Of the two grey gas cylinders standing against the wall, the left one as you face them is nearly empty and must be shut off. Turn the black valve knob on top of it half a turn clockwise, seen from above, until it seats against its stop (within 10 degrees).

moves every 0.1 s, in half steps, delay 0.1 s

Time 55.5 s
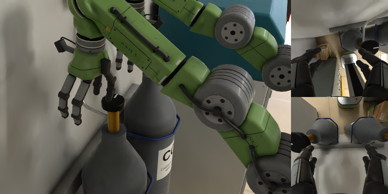C534 R494631497500600500466500406126t518426647i518574647m482574647r482426647e564593472 L470621417491599504552501585095t519556647i518444647m482444647r482556647e539592384

hold
hold
L504500498
hold
hold
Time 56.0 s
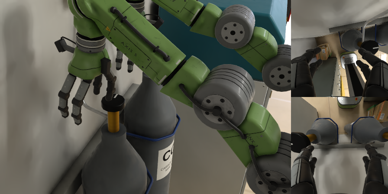C534 R494631497500600500466500406126t518426647i518574647m482574647r482426647e564593472 L470621417491599504552501585095t519556647i518444647m482444647r482556647e539592384

hold
hold
hold
hold
hold
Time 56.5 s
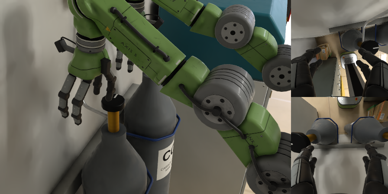C534 R494631497500600500466500406126t518426647i518574647m482574647r482426647e564593472 L470621417491599504552501585095t519556647i518444647m482444647r482556647e539592384

done
